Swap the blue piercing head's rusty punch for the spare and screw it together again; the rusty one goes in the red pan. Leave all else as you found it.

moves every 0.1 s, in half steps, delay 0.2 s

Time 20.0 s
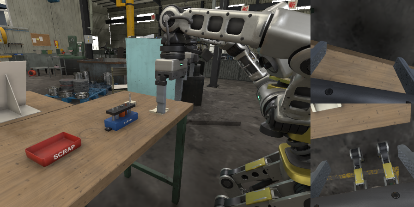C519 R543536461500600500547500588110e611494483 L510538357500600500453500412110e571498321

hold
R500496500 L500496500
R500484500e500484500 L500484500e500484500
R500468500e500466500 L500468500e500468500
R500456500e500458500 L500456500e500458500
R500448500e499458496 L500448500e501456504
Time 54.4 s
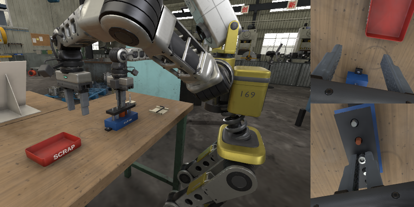C519 R462562419500600500595500469012e514505470 L437550370500600500415500552064e489486321

R500500500500388500500
R500498500500388500500
R500498500500388500500
R500498500500388500500
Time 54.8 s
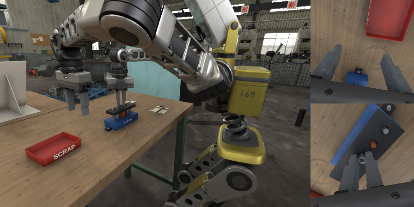C519 R462561419500600500587500550012e513507470 L437550370500600500415500552064e489486321

R500498500500388500500
R500496500500388500500
R500496500500388500500
R500498500500396500500
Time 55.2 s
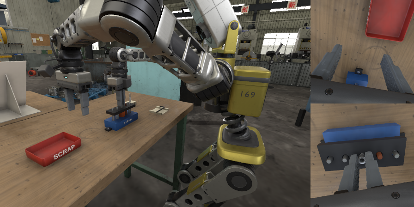C519 R462561419500600500520500598012e513509470 L437550370500600500415500552064e489486321

R500500500500434500500
R500500500
hold
hold
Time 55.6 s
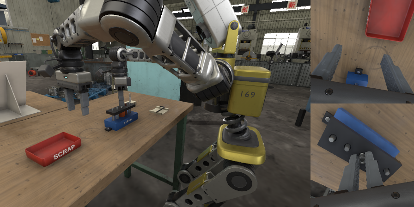C519 R462561420500600500471500596012e513509470 L437550370500600500415500552064e489486321

R500488500
R500474502500506500500 L503500506
R507462517500538500500 L514500528
R516458540500572500500 L526500552
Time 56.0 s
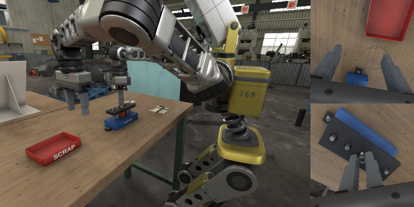C519 R461558420500600500473500596012e513508470 L437550371500600500415500552064e489486322

R528470572500588500500 L533500565
R539488596500590500500e531476604 L533502565
R543500608500590500500e542478610 L531502565
R543502608500592498500 L533500563
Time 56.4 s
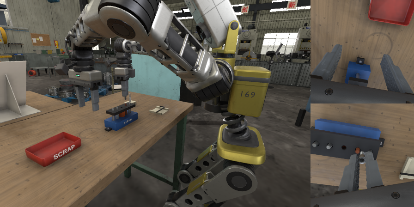C519 R467552434499600500532500595012e517503486 L443550383500600500415500552064e487482328

R543502606500592498500 L533502563
R542506602500590498500 L533502565e482498534
R535522587500590500500 L533502565e475514529
R525546566500592500500 L530500561e473518530
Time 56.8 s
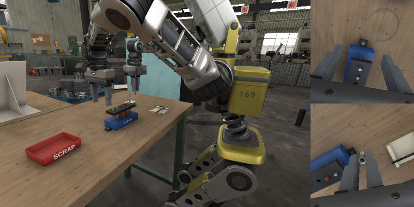C519 R477552457500600500585501553012e529500507 L450550397500600500415500552064e485479336

R514576538502592498500 L530500561e476512535
R507594515500590498500 L531502563
R503584504500590500500 L531502565e487496549
R500560502500586502500 L530500559e484506544
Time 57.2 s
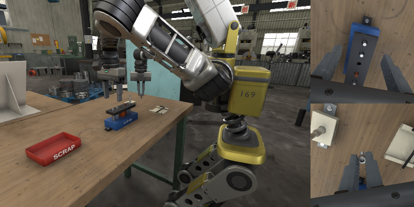C519 R480567466501600500599499488012e533505515 L457551411500600499415500552064e480481344

R500532500500554500500 L519500535e489508525
R498510498500518500500 L506502511
hold
L500500500
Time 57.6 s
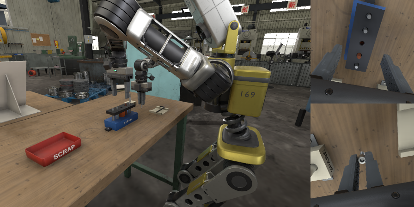C519 R480576467500600500586500449012e533507515 L461551420500600500415500552064e478482351

R500500500 L500504500
R500504500 L500524500
R500508500 L500546498
R500510500 L500552498
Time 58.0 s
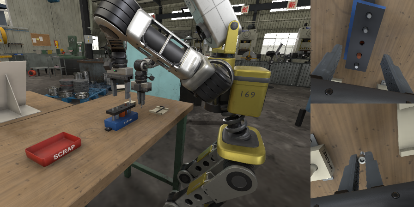C519 R480576467500600500586500449012e533508515 L462553420500600500415500552064e477483351

R500508500 L500546498
L500536500
R500502500 L500530500
L500518500
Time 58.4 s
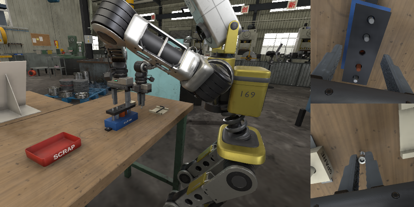C519 R480578467500600500586500449012e532508515 L461563419500600500415500552064e475486352

L500508500
hold
L500502500
R500500500500500500510 L500500500500500500460
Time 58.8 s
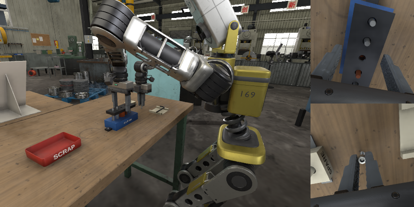C519 R480578467500600500586500449012e532508515 L462565419500600500415500552064e474487352

R500500500500500500508 L500500500500500500460
L500500500500500500460
L500500500500500500490
L500500500500500500490
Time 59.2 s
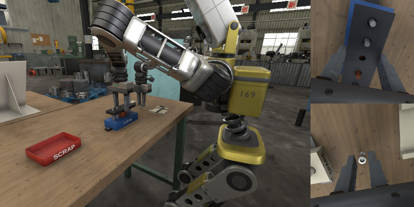C519 R480578467500600500586500449020e532508515 L461566419500600500415500552050e474487352

L500500500500500500490
hold
hold
hold
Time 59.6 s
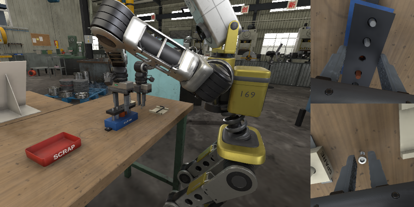C519 R480578467500600500586500449020e532508515 L461566419500600500415500552050e474487352

hold
R500486500 L500480500
R500470500 L502460500
R502458500 L509444496
R502454500 L522440488
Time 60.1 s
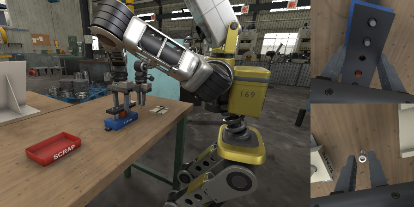C519 R480575467500600500586500449020e533507515 L462562419500600500415500552050e475486352

R500444500 L551458468
R500438500 L578484452
R494442503 L584508449e518502446
R485450509500500500503 L571524456e510510457
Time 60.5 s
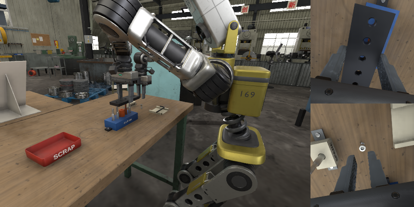C519 R480563467500600500586500449020e534502514 L472554413499600500415500552050e480481343

R474462515 L543556471
R465472521500502500506 L520584488
R455486529 L507596497
R448494535500502500503 L502588500
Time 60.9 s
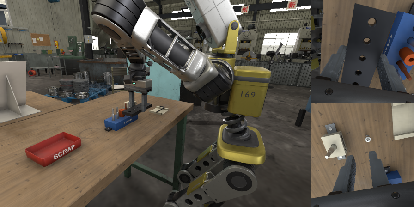C519 R475554470500600500586500449027e534499512 L482566406500600500415500552050e479485340

R446496535 L502564500
R449496532500502500500 L500536500
R469498520 L500512500
R489500506 L500500500
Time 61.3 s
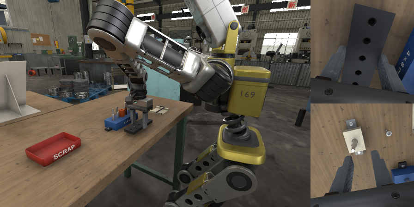C519 R464553477501600499585499448030e529501508 L483582406500600500415500552050e475489345

hold
hold
L500500500500502500514
hold
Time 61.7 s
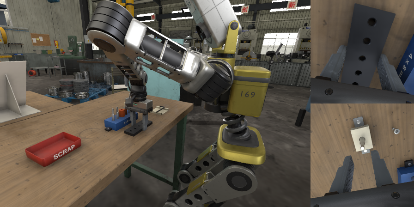C519 R462553478500600500585499447030e528501507 L483582406500600500415500552050e475490345

hold
hold
L502494500
L502462500504500497500
L500424502507500495500
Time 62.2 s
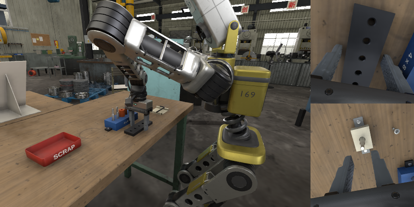C519 R462553478500600500585500447030e528501507 L483582406500600500415500553064e475489345

L501398506516500489500e531494431
L500392510525500483493
R500500500 L485410517531500482500
L469436527533500479486
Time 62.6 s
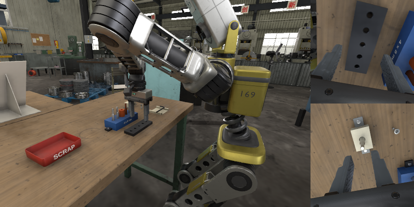C519 R462553478500600500585500447030e528501507 L483565407506599509415500553064e481488331

L448470537532500477500
L433496544533500479485
L426510547535498479500e477528517
L427512545531498480500e476522525
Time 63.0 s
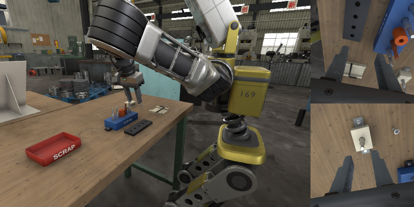C519 R462553478500600500585500447030e528501507 L474553414521592532415500553030e480495327

L453508530520500490500e483514520
Le495506505
hold
hold
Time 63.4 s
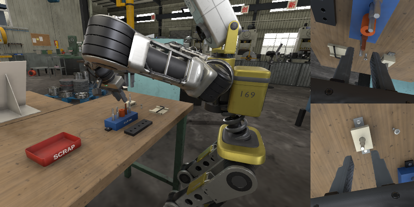C519 R462553478500600500585500447030e528501507 L462555421531582549415500553028e477498330

R500526498 L503512507
R500550498 L509524515
R500556500e499514504 L511530516
R500546500e501510504 L511528516
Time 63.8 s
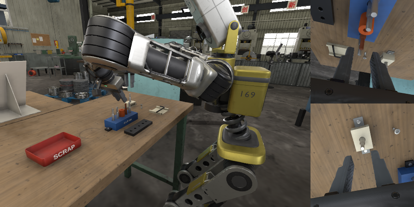C519 R462556478500600500585500447030e528504507 L463557422530582549415499553028e476499331

R500536500e499516504 L511526514
R500530500 L509524513
R500518500 L506516509
R500508500 L503506506
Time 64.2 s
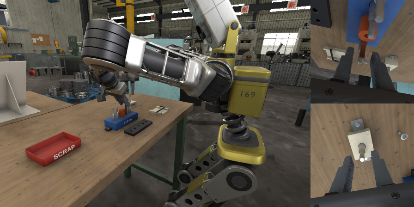C519 R462566478500600500585499447030e527507508 L465563426530582549415500553028e474500334

L502502502
L500500500
R500500500
R500500500500500500470 L500498500500500500472
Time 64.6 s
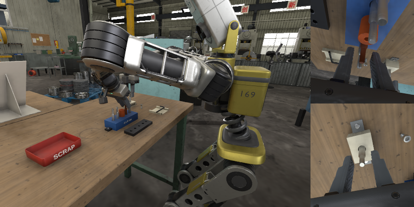C519 R462568478500600500585500447030e527507508 L466564427530582549415500553028e474500335

hold
L500500500
hold
hold
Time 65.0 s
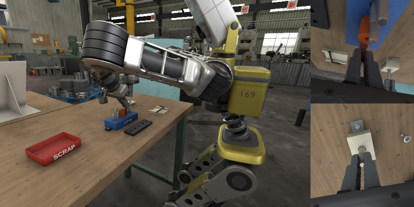C519 R462568478500600500585500447007e527507508 L466564427530582549415500553007e474500335

hold
R500482500 L500484500
R500458500 L500462500
R500426500 L500432500
R501404496 L500410498
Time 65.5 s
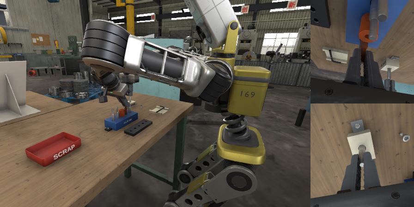C519 R462563478500600500585500447007e528505508 L466561427530582549415500553007e475498334

R502406477 L494404491498500500500
R503426453 L486412478496502503500
R505456420 L466446450490508512500
R506480393 L446480421483514520500
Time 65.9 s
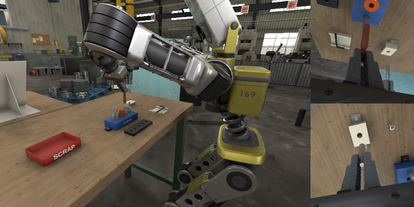C519 R463545473500600500585500447007e527497503 L464541424529583547415499553007e478492333

R505494381 L435502405480514524500
R505498379 L432508401479516527500
R507498378 L434518401474520532500
R506500383 L435530405469522539500
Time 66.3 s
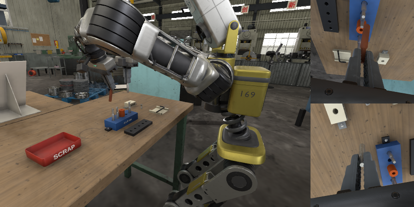C519 R464542448500600500585500447007e522494490 L452539405519592533422493562007e482491327

R506514403 L435540409462526546500
R505534430 L434546413457530553500
R501558465e490518482 L434548415456534556500
R500574488 L434548415454534556500
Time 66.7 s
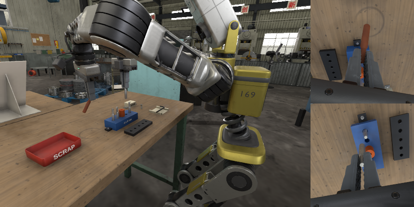C519 R465545427500600500585500447007e517496476 L437547385490599506439489578007e485491323

R500566498500500500500 L435548417456532556500e512528467
R500548502 L441542426459530551500e510534467
R500524502 L465526456474520532500
L489508488490508512500
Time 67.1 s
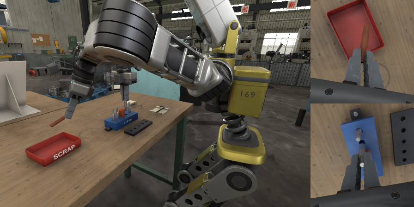C519 R465559425500600500585500447007e516500477 L424557367451585482462498593007e487497316

R500500500
R500500500
hold
hold
R500504500 L498534498
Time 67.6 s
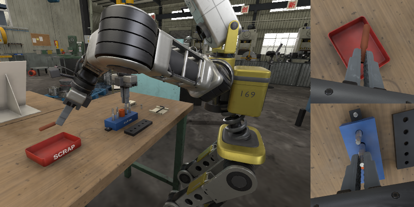C519 R465560425500600500585500447007e516501477 L422558365446582480465500594007e488498316

R500512500 L497566496
R500518500 L497570496
R500518500 L500554500
R500518502 L500544500
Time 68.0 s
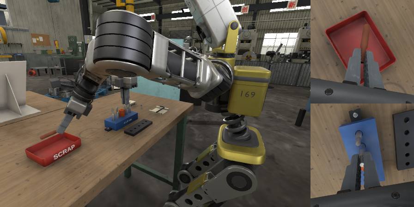C519 R465562425500600500585500447007e515502477 L422568365446582480465500594007e486500317

R500518500 L500540500
L500524500
L500506500
R500500500 L500500500
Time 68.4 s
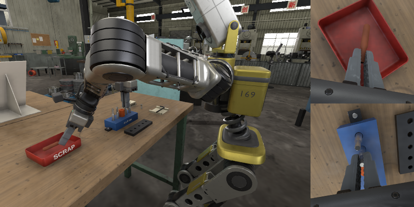C519 R465566425500600500585500447007e515504477 L422577365446582480465500594007e484501319

hold
R500500500500500500519 L500500500500500500517
hold
hold
hold
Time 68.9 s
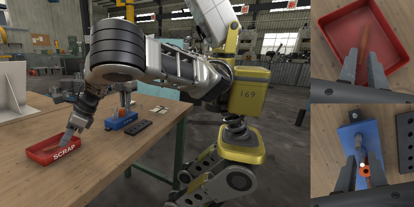C519 R465566425500600500585500447026e515504477 L422577365446582480465500594024e483502319

R500496500 L500492500
R500472500 L500458500
R501446504500494500500 L505422503e519486484
R507438515500460500500 L526414517503494495500
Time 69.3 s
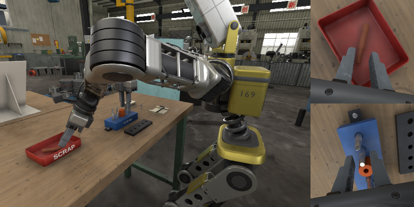C519 R465563425500600500585500447026e515503477 L422573365446582480465500594024e485500318

R512448530500424500500 L551428533508488490500
R519472555500408500500 L575442552511482486500
R527490574500406500497 L594456563513478483510
R531500584500406500500 L603472569516472478500
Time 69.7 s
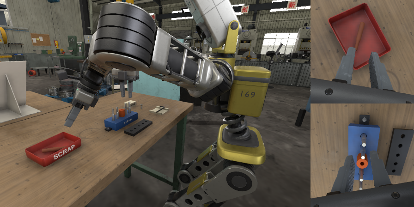C519 R468553432500600500600500492026e518499484 L432557372453586481458497591024e487494318

R531502584500404500500 L610486572519466474515e487470539
R530502582502404500500 L612496574521462471500
R530500580502406500500 L613502576523462471512
R529504576500406498500 L611504578525462471500
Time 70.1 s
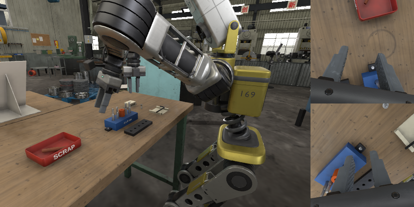C519 R474553450499600500581501559026e525501502 L455552387473595485437495578046e485487326

R524512569500404498500 L608508575523462471506
R518524549502404500500e526520538 L590522562519468474500
R512538532502404500500e517522525 L566540548515476481500
R505550515502404500500e505530513 L538564529510486488500
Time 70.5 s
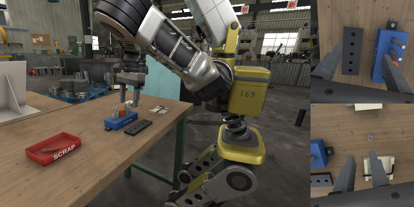C519 R480555465500600500522500598023e532506514 L477554402495600496418498558064e483483334

R501556506500412500497e500534508 L514574511
R500536500500444500500 L502550502
L500518500
R500500498
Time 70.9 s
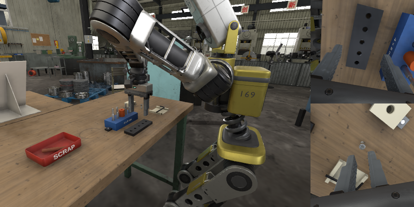C519 R480565467500600500464500593020e533512516 L482567406500600500415500553064e479486339

hold
hold
hold
R500528502 L500524500
R500556502 L500548500
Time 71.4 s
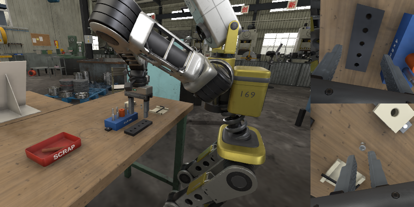C519 R480565467500600500463500593020e533512516 L482567406500600500415500553064e479486339

R500558502 L500554502e481524516
R500542500 L500546502
R502526500 L502538500
R500512500 L500530500
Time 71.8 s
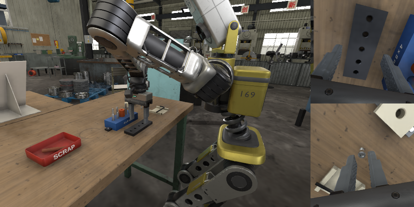C519 R480575467500600500463500593020e533517516 L482576406500600500415500553064e475490342

L500518500
L500508500
hold
hold
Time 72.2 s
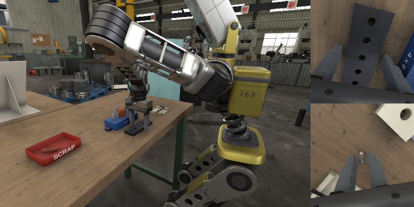C519 R480578467500600500463500593020e533518516 L482582406500600500415500553064e474492344

R500500500500500500480 L500500500500500500460
L500500500500500500460
L500500500500500500460
L500500500500500500490
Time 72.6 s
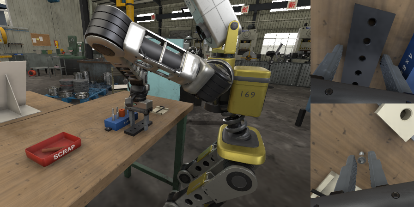C519 R480578467500600500463500593012e533518516 L483582406500600500415500553050e474492344

L500500500500500500490
L500500500500500500490
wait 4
L500466500
L500430500
L498400502
L496388503
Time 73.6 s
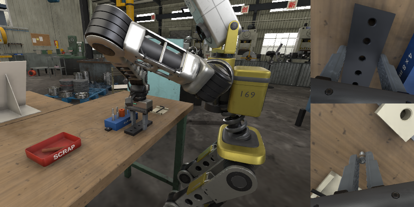C519 R480578467500600500463500593012e533518516 L483578406500600500415500553050e476489341

L484400511e521476484
L467426521
L444458535
L428482547
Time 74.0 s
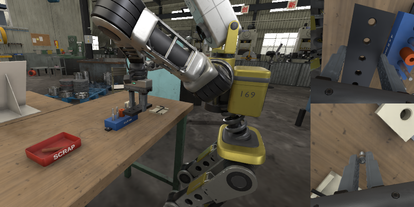C519 R480578467500600500463500593012e533518516 L480557408500600500415500553050e481483338

L424498548
L433506542
L458518526
L482526512
